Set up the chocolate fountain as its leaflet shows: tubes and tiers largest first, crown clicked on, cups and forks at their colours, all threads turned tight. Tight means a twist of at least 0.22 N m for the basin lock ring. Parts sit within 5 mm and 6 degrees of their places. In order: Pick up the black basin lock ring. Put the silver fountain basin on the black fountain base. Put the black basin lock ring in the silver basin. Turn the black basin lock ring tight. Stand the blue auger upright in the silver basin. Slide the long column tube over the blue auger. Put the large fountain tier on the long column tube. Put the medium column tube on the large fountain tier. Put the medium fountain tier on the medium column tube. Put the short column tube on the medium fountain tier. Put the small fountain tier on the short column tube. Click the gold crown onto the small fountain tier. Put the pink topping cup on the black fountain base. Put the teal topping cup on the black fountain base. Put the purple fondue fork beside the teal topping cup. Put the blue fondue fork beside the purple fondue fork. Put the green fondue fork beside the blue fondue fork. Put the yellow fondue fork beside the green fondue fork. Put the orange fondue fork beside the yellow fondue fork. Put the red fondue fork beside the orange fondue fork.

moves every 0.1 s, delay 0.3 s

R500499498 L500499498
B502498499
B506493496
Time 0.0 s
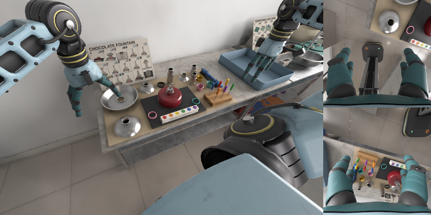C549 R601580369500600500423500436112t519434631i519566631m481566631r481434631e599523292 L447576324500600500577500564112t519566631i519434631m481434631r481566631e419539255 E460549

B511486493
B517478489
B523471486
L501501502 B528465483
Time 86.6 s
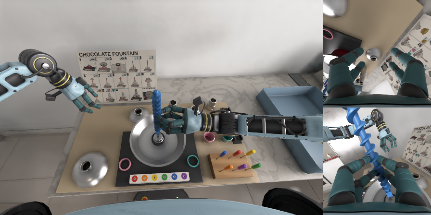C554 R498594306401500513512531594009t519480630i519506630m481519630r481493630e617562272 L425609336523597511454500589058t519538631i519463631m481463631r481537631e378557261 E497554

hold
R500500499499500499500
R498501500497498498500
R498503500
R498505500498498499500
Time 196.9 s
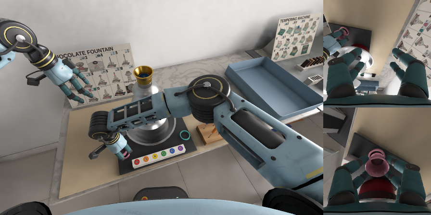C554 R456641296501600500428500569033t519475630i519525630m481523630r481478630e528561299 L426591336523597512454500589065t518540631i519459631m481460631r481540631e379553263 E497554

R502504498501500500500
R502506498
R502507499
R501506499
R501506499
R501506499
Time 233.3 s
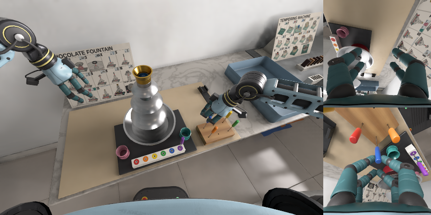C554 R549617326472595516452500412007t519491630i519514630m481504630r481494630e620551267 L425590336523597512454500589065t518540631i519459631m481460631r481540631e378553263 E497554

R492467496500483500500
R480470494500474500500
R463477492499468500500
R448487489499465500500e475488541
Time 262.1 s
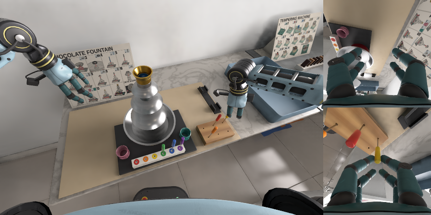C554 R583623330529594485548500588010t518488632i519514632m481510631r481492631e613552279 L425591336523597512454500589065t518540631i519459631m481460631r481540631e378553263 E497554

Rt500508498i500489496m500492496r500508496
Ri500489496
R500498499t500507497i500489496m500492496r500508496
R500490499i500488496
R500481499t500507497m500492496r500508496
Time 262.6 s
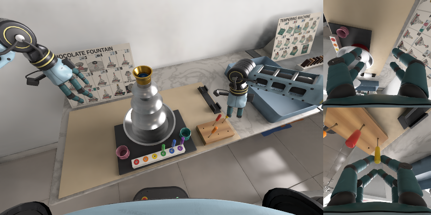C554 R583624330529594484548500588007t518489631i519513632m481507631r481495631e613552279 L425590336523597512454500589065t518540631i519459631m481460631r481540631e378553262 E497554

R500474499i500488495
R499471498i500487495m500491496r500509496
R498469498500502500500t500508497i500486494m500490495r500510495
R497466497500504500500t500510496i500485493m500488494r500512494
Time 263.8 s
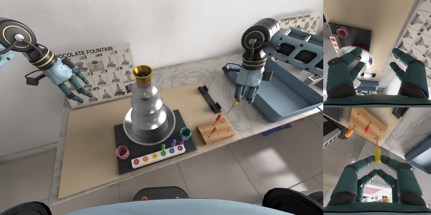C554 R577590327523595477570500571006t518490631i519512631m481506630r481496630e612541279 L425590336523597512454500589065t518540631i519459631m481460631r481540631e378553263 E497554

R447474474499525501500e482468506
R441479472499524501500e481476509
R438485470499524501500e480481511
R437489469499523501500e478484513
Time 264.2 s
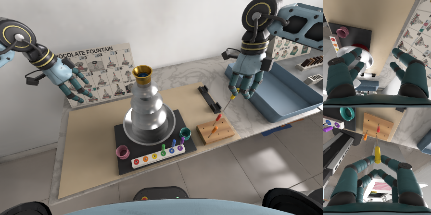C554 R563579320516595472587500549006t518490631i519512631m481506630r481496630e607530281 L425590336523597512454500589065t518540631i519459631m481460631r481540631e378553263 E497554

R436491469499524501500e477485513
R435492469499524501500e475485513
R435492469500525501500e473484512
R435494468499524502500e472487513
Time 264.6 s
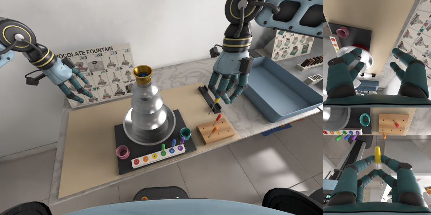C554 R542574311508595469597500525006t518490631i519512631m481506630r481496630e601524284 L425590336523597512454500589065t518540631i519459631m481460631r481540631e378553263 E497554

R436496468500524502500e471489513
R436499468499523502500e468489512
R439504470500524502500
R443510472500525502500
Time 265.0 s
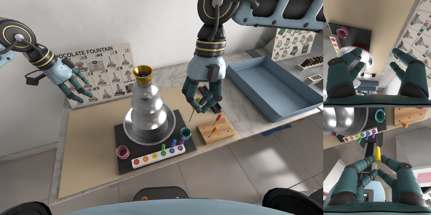C554 R520572301499595468600500498006t518490631i519512631m481506630r481496630e591519288 L425590336523597512454500589065t518540631i519459631m481460631r481540631e378553263 E497554

R451518475500525502500
R460526479500526502500
R470536484500526502500
R478544487500525502500e485500505
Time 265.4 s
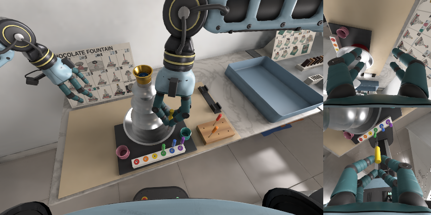C554 R501574293490595470596501471006t518490631i519512631m481506630r481496630e581514291 L425590336523597512454500589065t518540631i519459631m481460631r481540631e378553263 E497554

R484550490500523502500e485502506
R487552492500521501500
R491547494500517501500
R494539495500513501500
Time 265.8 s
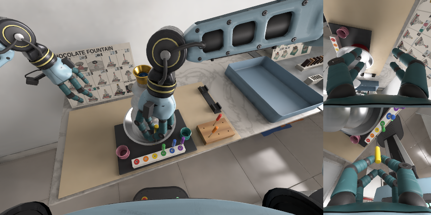C554 R492588288481595474584502446006t518490631i519512631m481506630r481496630e575514293 L425590336523597512454500589065t518540631i519459631m481460631r481540631e378553263 E497554

R497525497501508501500
hold
hold
hold
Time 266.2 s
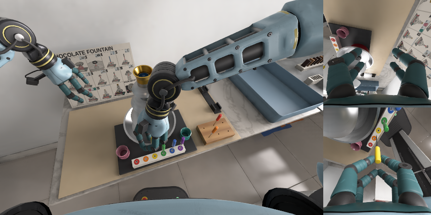C554 R489602287477594477574502433006t518490631i519512631m481506630r481496630e570516296 L425590336523597512454500589065t518540631i519459631m481460631r481540631e378553263 E497554

hold
R501508499499500499500
R501515499497500498500
R502520499496500497500
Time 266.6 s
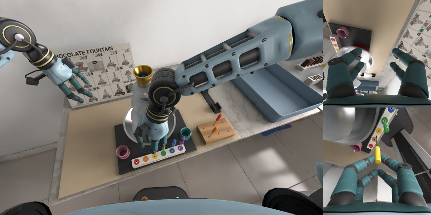C554 R488603287476595478573503432006t518490631i519512631m481506630r481496630e570516296 L425590336523597512454500589065t518540631i519459631m481460631r481540631e378553263 E497554

R502519499497500497500
R502517498
R501513498
R501508498
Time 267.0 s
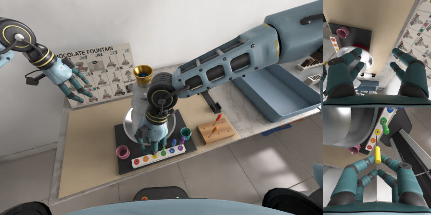C554 R489608287479594474573498432006t518490631i519512631m481506630r481496630e567519298 L425590336523597512454500589065t518540631i519459631m481460631r481540631e378553263 E497554

R501504499
hold
hold
hold
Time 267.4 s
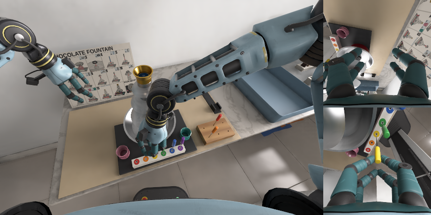C554 R489612287480594474573497432006t518490631i519512631m481506630r481496630e566520299 L425590336523597512454500589065t518540631i519459631m481460631r481540631e378553263 E497554

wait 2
R502500499
hold
R502501499
R501502499
R501503499
R501503499
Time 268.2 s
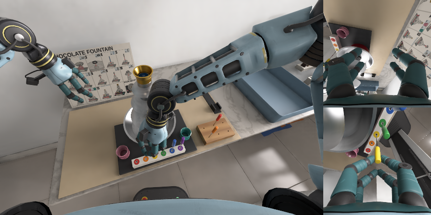C554 R489612287480594474573497432006t518490631i519512631m481506630r481496630e566520299 L425590336523597512454500589065t518540631i519459631m481460631r481540631e378553263 E497554

R501503499
R501504499
R501505499
R501506498
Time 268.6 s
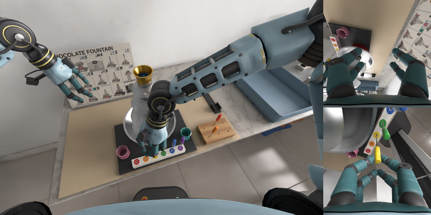C554 R489613287480594474573497432006t518490631i519512631m481506630r481496630e565521299 L425590336523597512454500589065t518540631i519459631m481460631r481540631e378553263 E497554

R501507498
R501507499
R501507499
R501507499
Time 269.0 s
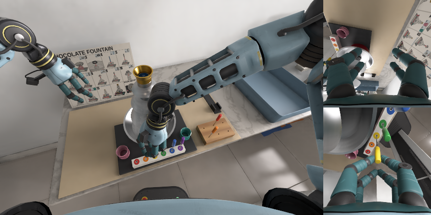C554 R489615287480594474573497432006t518490631i519512631m481506630r481496630e565522300 L425590336523597512454500589065t518540631i519459631m481460631r481540631e378553263 E497554

R501507499
R501507499
R501507499
R501507499
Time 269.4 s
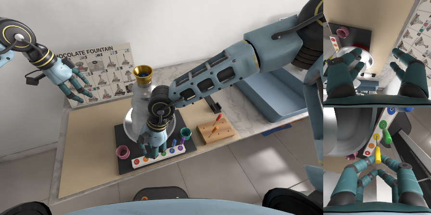C554 R489618287480594474573497432006t518490631i519512631m481506630r481496630e564523300 L425590336523597512454500589065t518540631i519459631m481460631r481540631e378553263 E497554

R501507499
R501507499
hold
hold
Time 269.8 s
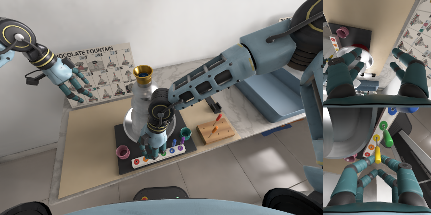C554 R489620287480594474573497432006t518490631i519512631m481506630r481496630e563524301 L425590336523597512454500589065t518540631i519459631m481460631r481540631e378553263 E497554

hold
Rt500511495r500516491
Rt500505498i500490496m500492496r500508496
R501499499t500499500i500501500m500501500r500499500
Rt500498500i500503500m500503500r500498500
R501497499t500496500i500504500m500504500r500496500
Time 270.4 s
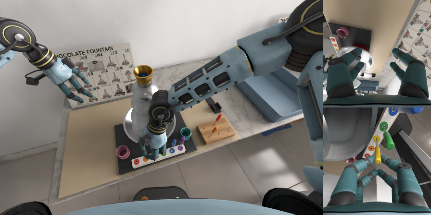C554 R489621287480594474573497432006t518490631i519512631m481506630r481496630e562525301 L425590336523597512454500589065t518540631i519459631m481460631r481540631e378553263 E497554

R501488499t500489500i500511499m500512500r500486500
R502477500i500509499m500512500r500486500
R504465500i500505499r500488500
R509459502t500498500m500505500
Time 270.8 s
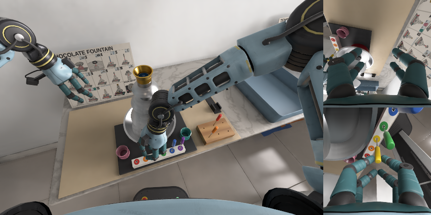C554 R489621287480594474573497432013t518486631i519516632m481510631r481492630e563524301 L425590336523597512454500589065t518540631i519459631m481460631r481540631e378553263 E497554

R524461507i500499500
R541469514e549492484
R556482519500500501500e558498480
R564493522
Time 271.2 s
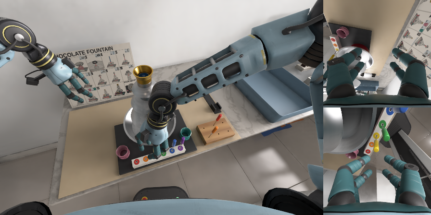C554 R490610287479594475573498432029t518478631i519523631m481521631r481479631e570519298 L425590336523597512454500589065t518540631i519459631m481460631r481540631e378553263 E497554

R568500523
R569503523e559521474
R569505523500500499500e559533472
R568506523e556542470
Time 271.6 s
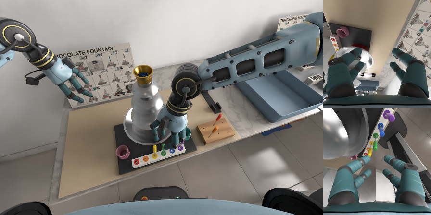C554 R508604294478594475573499431028t518478631i519522631m481521631r481478631e590520290 L425590336523597512454500589065t518540631i519459631m481460631r481540631e378553263 E497554

R569509523e549543468
R569512523501500499500
R564515522e530531470
R558518519e521525476
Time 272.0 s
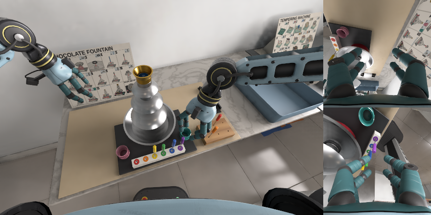C554 R530605302477594475573500431028t518478631i519522631m481521631r481478631e609532280 L425590336523597512454500589065t518540631i519459631m481460631r481540631e378553263 E497554

R547519515
R536518511
R522513506
hold
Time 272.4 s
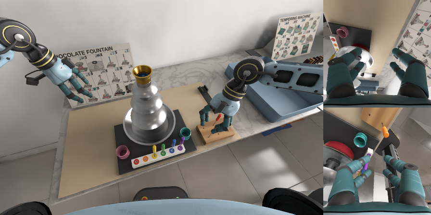C554 R550610309477594476573500431028t518478631i519522631m481521631r481478631e617541271 L425590336523597512454500589065t518540631i519459631m481460631r481540631e378553263 E497554

hold
R501501499
hold
hold
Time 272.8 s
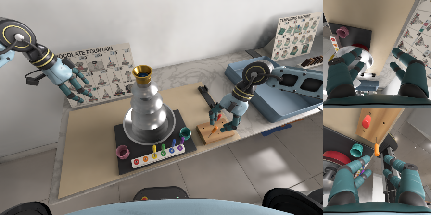C554 R557614312477594476573500431028t518478631i519522631m481521631r481478631e619543269 L425590336523597512454500589065t518540631i519459631m481460631r481540631e378553263 E497554

R497508497501500500500
R495516495
R493523493e500510503
R493523492
R495517494
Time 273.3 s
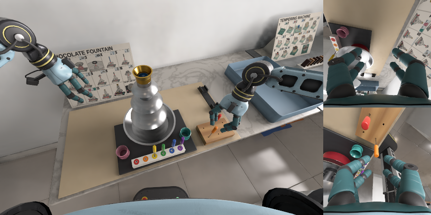C554 R557615311478595476573500431028t518478631i519522631m481521631r481478631e618543270 L425590336523597512454500589065t518540631i519459631m481460631r481540631e378553263 E497554

hold
hold
hold
hold
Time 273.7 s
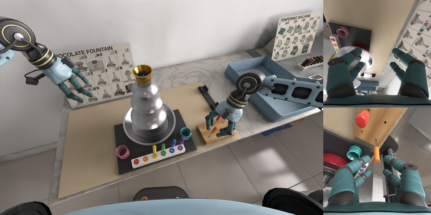C554 R555622309478595476573500431028t518478631i519522631m481521631r481478631e618546271 L425590336523597512454500589065t518540631i519459631m481460631r481540631e378553263 E497554

Rt500505500i500496500m500496500r500504500
hold
Rt500505500i500496500m500496500
Rt500505500i500496500m500496500r500504500
Rt500505500i500496500m500496500
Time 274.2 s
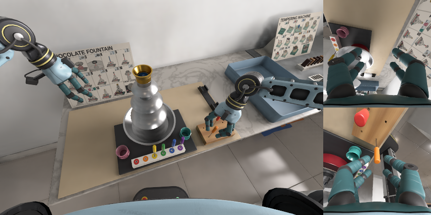C554 R555622309478595476573500431024t518480631i519520631m481520631r481480631e618546271 L425590336523597512454500589065t518540631i519459631m481460631r481540631e378553263 E497554

Rt500505500i500496500m500496500r500504500
Rt500505500i500496500m500496500r500504500
Rt500505500i500496500m500496500
Rt500499500i500501500m500496500r500504500
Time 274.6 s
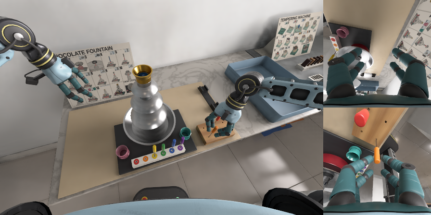C554 R555622309478595476573500431013t518486631i519516631m481515631r481484631e618546271 L425590336523597512454500589065t518540631i519459631m481460631r481540631e378553263 E497554

Rm500496501r500504501
Rm500496500
Rm500495500r500504500
Rm500495500r500505500
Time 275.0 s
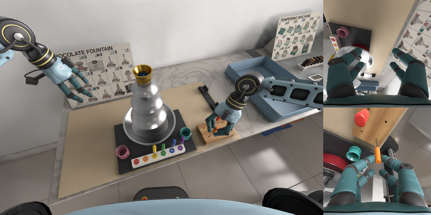C554 R555622309478595477573500431011t518488632i519516631m481511631r481488631e618546271 L425590336523597512454500589065t518540631i519459631m481460631r481540631e378553263 E497554

Rt500501500i500499500m500499500r500502500
Rt500506498i500491497m500493497r500508497
Rt500505500i500495500m500498500r500504500
Rt500502499i500498499m500497498r500504498
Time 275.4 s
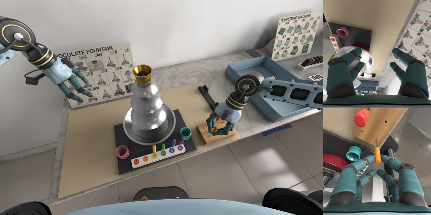C554 R555622309478595476573500431012t518487631i519516631m481506631r481492631e618546271 L425590336523597512454500589065t518540631i519459631m481460631r481540631e378553263 E497554

Rt500506497i500491496m500490495r500510495
Rt500510495i500483492m500482491r500517491
Rt500512494i500481491m500481489r500519489
R501495499t500511495m500481490
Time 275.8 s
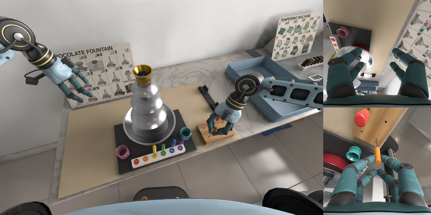C554 R555622309478595476573500431010t518489631i519515631m481506631r481493631e618546271 L425590336523597512454500589065t518540631i519459631m481460631r481540631e378553263 E497554

R501487499
R501478499
R501474498
R500471498
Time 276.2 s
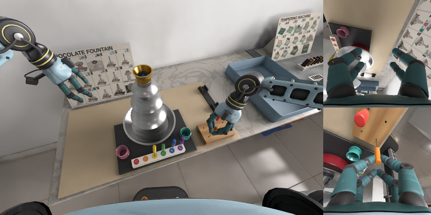C554 R555621309478595477573500431007t518490630i519514630m481505631r481494631e618545270 L425590336523597512454500589065t518540631i519459631m481460631r481540631e378553263 E497554

R499470498
R495467498
R488462498
R475461498
